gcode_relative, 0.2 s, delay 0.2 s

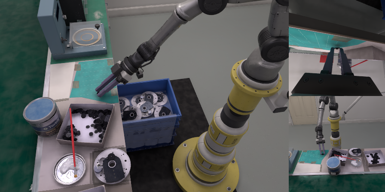R 567 -101 780, 79 18 -58, -21 98 1, 18. Camera 512 498 1474, -13 -61 -78, -98 18 2

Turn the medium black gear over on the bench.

G91 G1 X-0.5 Y-0.3 Z8.7 A16.1 B5.5 C-11.3 S12.6
